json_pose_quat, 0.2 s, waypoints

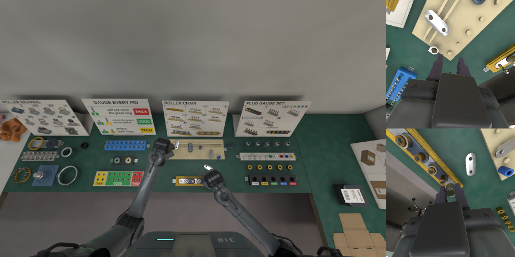R 217 -94 96, 0 0 -100, 87 -50 0, 24. L 378 156 90, 0 0 -100, -87 -50 0, 37. Base. Head 0 69. Camera 216 0 949, 36 0 -93, 0 -100 0
{"right": {"position": [0.217, -0.094, 0.096], "rotation": [0.002, 0.867, 0.499, 0.000], "gripper": 0.024}, "left": {"position": [0.378, 0.156, 0.090], "rotation": [0.002, 0.865, -0.502, -0.001], "gripper": 0.037}, "base": [0.000, 0.000, 0.000], "head": [0.000, 1.198]}

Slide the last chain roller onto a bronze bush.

{"right": {"position": [0.215, -0.076, 0.100], "rotation": [0.000, 0.866, 0.499, 0.001], "gripper": 0.018}, "left": {"position": [0.404, 0.173, 0.076], "rotation": [-0.001, 0.865, -0.501, 0.000]}}
